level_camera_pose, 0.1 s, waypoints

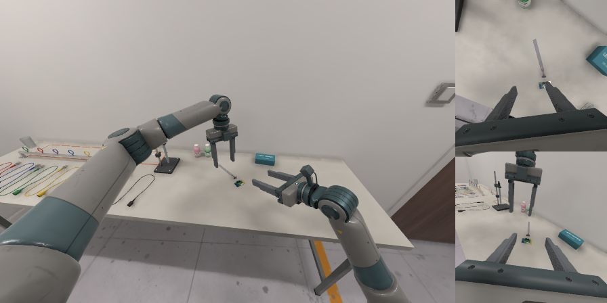R 142 432 437, -54 39 75, 81 0 58, 77. L -15 441 554, 6 99 -11, 86 0 51, 77. Camera 1366, 0 57 82, 100 0 0
R535608359446539575581500558077 L496610389506599489586500551077

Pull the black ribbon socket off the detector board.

done
